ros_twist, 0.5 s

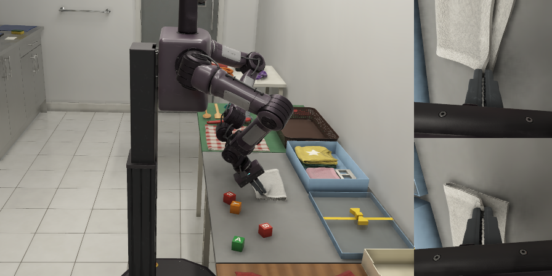R 362 -109 828, 61 2 -79, -79 -3 -61, 3. L 349 109 828, 62 3 -79, -79 -3 -62, 2. Base. Camera 14 -1778 1705, 7 93 -37, 100 -6 4

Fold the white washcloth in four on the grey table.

right_twist: {linear: {x: -0.010, y: 0.000, z: 0.028}, angular: {x: 0.03, y: 0.00, z: 0.00}}
right_gripper: {position: 0.026}
left_twist: {linear: {x: 0.000, y: 0.000, z: 0.013}, angular: {x: 0.00, y: 0.00, z: 0.00}}
left_gripper: {position: 0.022}
cmd_vel: {linear: {x: 0.000, y: 0.000}, angular: {z: 0.000}}
